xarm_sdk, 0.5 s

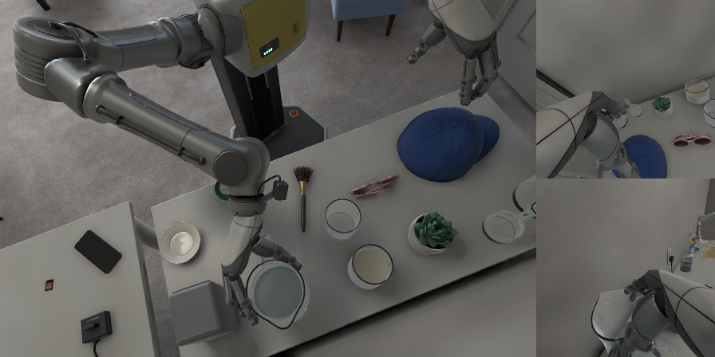R 658 -478 198, 72 4 -69, 5 -100 0, 94, tips 10 -5 134, 25 109 136, 6 102 136, -11 101 131. L 600 -18 308, 0 0 -100, -100 0 0, 104, tips 9 10 133, 25 -112 135, 6 -113 135, -11 -113 131. Camera 740 -468 773, -39 19 -90, 65 75 -13
right.set_servo_cartesian([657.6, -478.4, 197.5, -179.9, -46.0, 2.9])
right.set_gripper_position(772)
right.move_thumb(9.5, -4.7, 133.9)
right.move_index(25.0, 109.3, 135.7)
right.move_middle(6.4, 101.9, 135.9)
right.move_ring(-11.2, 100.9, 131.3)
left.set_servo_cartesian([599.9, -17.7, 308.5, 179.8, 0.1, -90.0])
left.set_gripper_position(850)
left.move_thumb(8.8, 10.0, 133.1)
left.move_index(24.9, -112.4, 134.9)
left.move_middle(6.5, -112.6, 135.3)
left.move_ring(-11.3, -113.2, 131.3)

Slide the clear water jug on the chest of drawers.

right.set_servo_cartesian([642.8, -467.8, 200.7, -179.3, -46.7, 18.1])
right.set_gripper_position(640)
right.move_thumb(6.0, 43.2, 131.8)
right.move_index(24.0, 83.6, 139.2)
right.move_middle(6.1, 83.6, 133.8)
right.move_ring(-11.2, 100.7, 131.3)
left.set_servo_cartesian([598.7, -17.3, 309.1, 179.9, 0.0, -90.0])
